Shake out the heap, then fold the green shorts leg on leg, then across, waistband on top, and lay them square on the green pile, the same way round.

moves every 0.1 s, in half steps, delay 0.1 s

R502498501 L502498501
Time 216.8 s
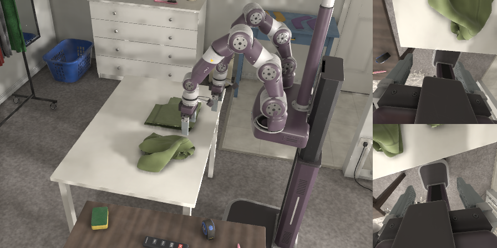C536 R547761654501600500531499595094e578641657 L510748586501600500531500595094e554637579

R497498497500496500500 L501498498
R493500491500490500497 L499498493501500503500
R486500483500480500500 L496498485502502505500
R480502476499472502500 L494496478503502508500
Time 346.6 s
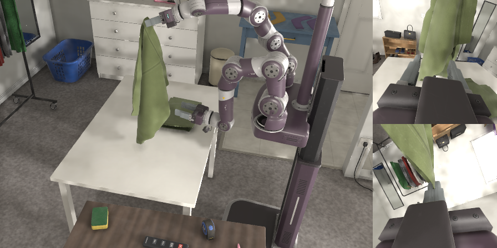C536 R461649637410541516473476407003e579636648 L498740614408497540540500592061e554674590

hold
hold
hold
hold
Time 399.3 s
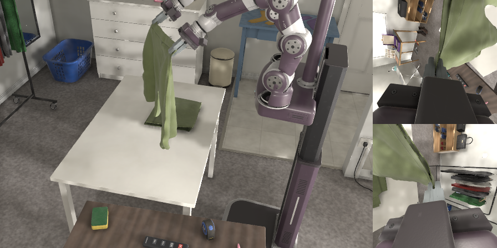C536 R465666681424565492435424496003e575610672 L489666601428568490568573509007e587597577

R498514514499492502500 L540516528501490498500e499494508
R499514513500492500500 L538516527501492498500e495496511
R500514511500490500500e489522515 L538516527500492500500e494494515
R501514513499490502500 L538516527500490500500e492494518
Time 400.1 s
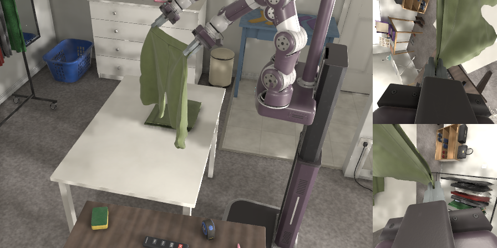C536 R464673687426564481436424489003e571616678 L505673613431569480567572519007e586596582

R502508505 L522508516e494502513
R502502501500498500500 L515502506500498500500
R503498499
L503498497
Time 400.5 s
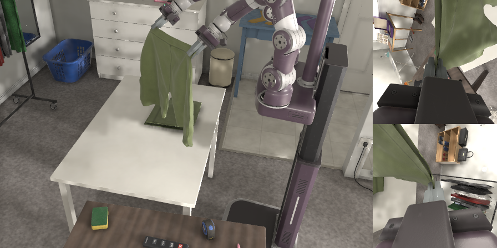C536 R464675688427564479437424487003e570618680 L508675617432569478566572521007e585596585

R503496499
hold
B502499504
B505498513
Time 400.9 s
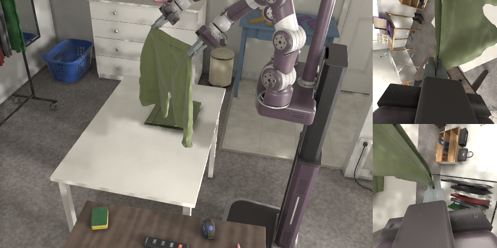C536 R464675688427564479437424487003e570618680 L508675617432570478566572521007e585596585

B510497525
B515496537
B520495548
B523495557
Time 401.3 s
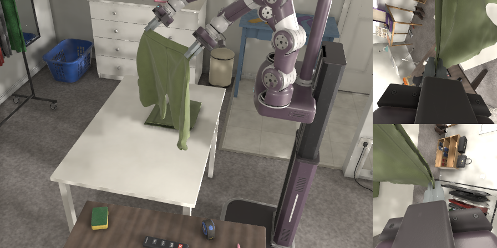C536 R454675677428564473438423482003e562618679 L505675610434569472564572526007e583596585

B526494564
B529493572
B531493576
B533493580
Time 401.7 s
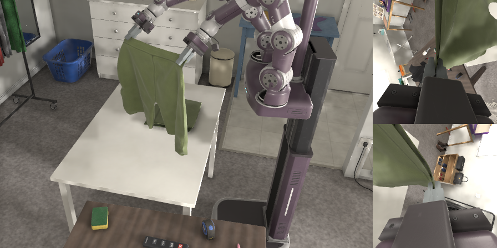C536 R434675649435564459443424470003e542618672 L497675592440570460558572538007e580596584

B533493580
B533492582
B532493579
B531493575
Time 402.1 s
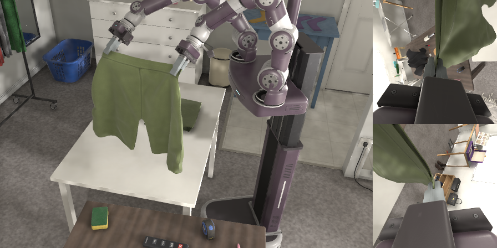C536 R418676610447565445451424457003e518618657 L492675570451570447548572551007e575596581

B529493569
B525494562
B522495554
B518495544
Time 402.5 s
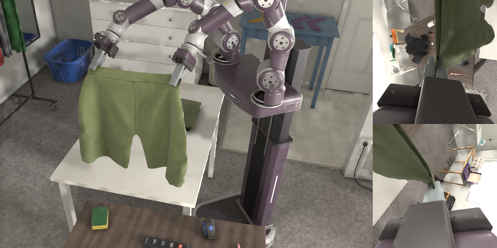C536 R413675575458565436461424449003e500618641 L493675550463570439537572559007e572596577

B513496534
B508498522
B504499511
hold
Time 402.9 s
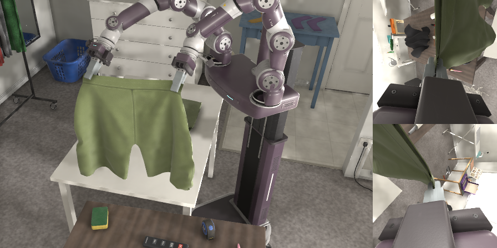C536 R412675560464565433465424445003e493618631 L495675542468570436531572562007e571596575

hold
hold
hold
hold
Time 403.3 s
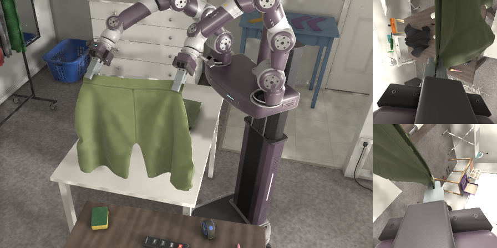C536 R413675560464564432466424445003e493618631 L495675542468570435531572562007e571596575

hold
hold
hold
L504498502
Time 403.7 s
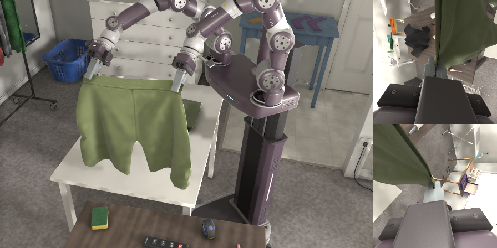C536 R413675559464564433466424445003e492618630 L495675542468570436531572562007e571596575

hold
hold
hold
hold
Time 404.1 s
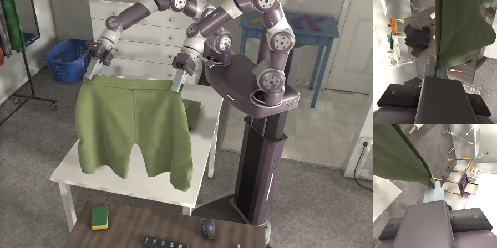C536 R413675560464564433465424445003e492618630 L495675542468570436531572562007e571596575

hold
hold
hold
hold
